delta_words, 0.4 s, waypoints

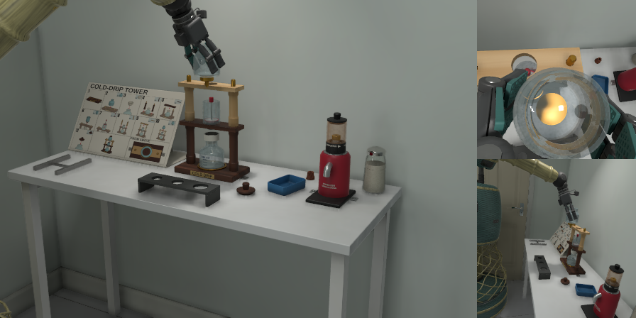R -91 267 1801, 39 87 31, 63 -1 -77, 77. Camera 631, 0 30 96, 100 0 0

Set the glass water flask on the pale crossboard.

R right 5 up 24 away 72 cw 2 close 2
